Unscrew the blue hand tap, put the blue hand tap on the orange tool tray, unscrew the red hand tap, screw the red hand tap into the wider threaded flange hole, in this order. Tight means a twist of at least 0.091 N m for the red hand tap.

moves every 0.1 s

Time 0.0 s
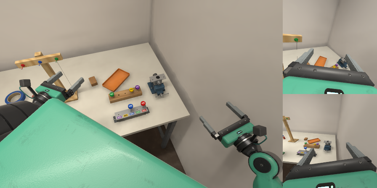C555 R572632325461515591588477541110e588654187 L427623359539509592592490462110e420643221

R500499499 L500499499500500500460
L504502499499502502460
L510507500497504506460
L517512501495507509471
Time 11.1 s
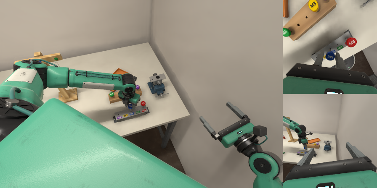C555 R572632324461515591588477541110e588653186 L485697363500600500589500453039e402604342

L500499499500506500488
L500498499500477500500
L499498500500455500500
L499498500501446500500
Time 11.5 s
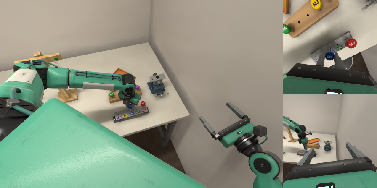C555 R571632324461515591588477541110e588653186 L485697362500600500595500469029e402606341

L499498500501445500500
L500498499500445500500
L500499499500446500500
L500499499500445499500
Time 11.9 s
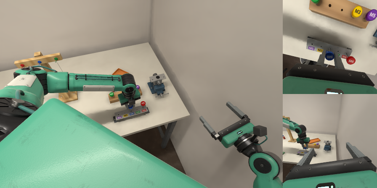C555 R572632324461515591588477541110e588653186 L485697363500600500587500550029e401610337

L501499500500446499500
L501499500501446500500
L501499500501446500500
L502499500501445499500
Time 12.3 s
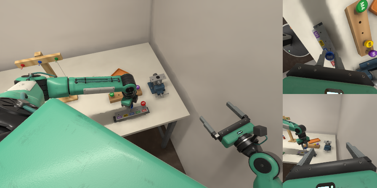C555 R572632324461515591588477541110e588653186 L485696362500600500522500598029e401615333

L502499501501445499500
L502499501501445499500e502511491
L502499502501446499500
L502499502501446499500
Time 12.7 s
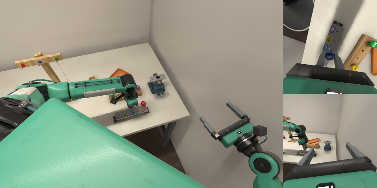C555 R572632324461515591588477541110e588653187 L485697362500600500443500582029e401621329

L501499502501445499500
L501499503501444499500
L501499503501446500500
L501499503501446500500
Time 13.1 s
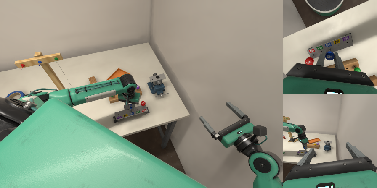C555 R572632324461515591588477541110e588653187 L485696362500600499401500513029e403628323

L500499502501445499500
L500499502501444499500
L499499502501446500500
L499499502501446500500e512518481
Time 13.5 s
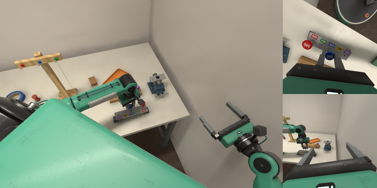C555 R572632324461515591588477541110e588653186 L486696362500600499418500443029e407636314

L499499501501445500500
L499498501501445500500
L499498500501445500500
L499498500501446500500e522519477
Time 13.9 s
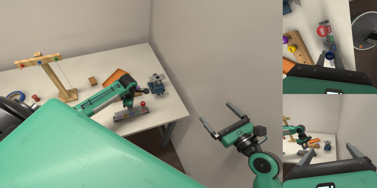C555 R571632324461515591588477541110e588653186 L485696363500600500497500400029e414645303

L499497499500449500500
L499497499500469500500
L499497499500489500500
hold
